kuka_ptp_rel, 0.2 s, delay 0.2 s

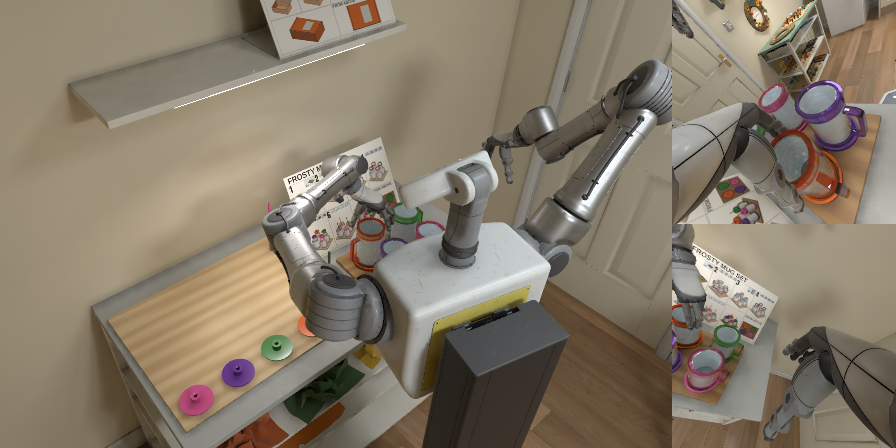R joints -3 145 -31 132 46 -3 88, 489 -465 386, 0 0 -100, 100 0 0, 104, tips 9 -10 133, 25 112 135, 7 113 135, -11 113 131. L joints 73 11 -61 63 99 -71 -59, 638 -146 167, 1 0 -100, 42 91 0, 100, tips 9 7 134, 25 -109 136, 7 -109 135, -11 -44 69. Torso joints 812. Base. Camera -547 536 1320, 69 -33 -64, -42 -91 1

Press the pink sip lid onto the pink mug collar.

R: PTP_REL {A1 -0.03, A2 0.42, A3 -0.02, A4 -0.05, A5 0.19, A6 0.37, A7 0.05}
L: PTP_REL {A1 -1.24, A2 6.52, A3 -0.07, A4 10.04, A5 0.69, A6 1.07, A7 5.06}
L: GRIP(82.4)
L: SET_thumb({thumb_x 1.1, thumb_y -5.9, thumb_z 0.2})
L: SET_index({index_x 0.0, index_y 7.4, index_z -0.1})
L: SET_middle({middle_x 0.0, middle_y 6.4, middle_z 0.0})
SET_torso({t1 -1.6})
